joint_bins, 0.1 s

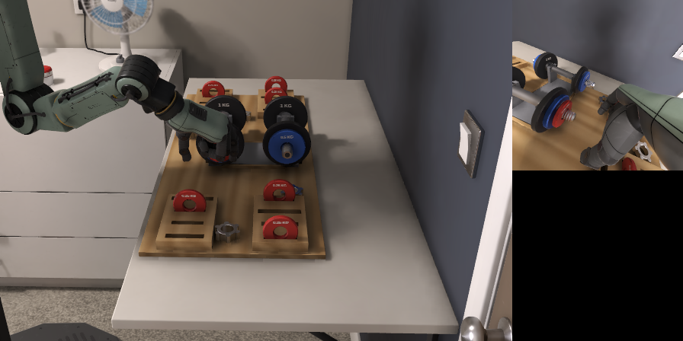R joints 61 0 119 31 -90 -14, 404 -304 115, 17 26 -95, 84 -54 1, 55, tips 19 5 149, 20 107 150, 8 52 88, -13 49 78. Torso joints 787. Base. Camera -144 -1385 738, 46 75 -48, 85 -52 1

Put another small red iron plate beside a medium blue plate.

139 130 124 133 124 118 120 128 128 128 128 128 128 128 128 129 128 128 129 128 128 128 128
